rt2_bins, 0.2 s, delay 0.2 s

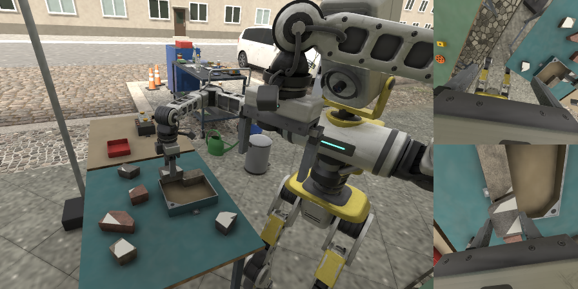R 327 -448 102, 0 0 -100, 33 94 0, 55. L 403 -27 373, 0 0 -100, 0 -100 0, 110. Base. Camera 721 123 582, -66 -58 -48, -68 73 5

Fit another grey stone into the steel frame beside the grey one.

0 128 128 116 128 128 128 151 128 128 128 128 128 128 0 128 128 128
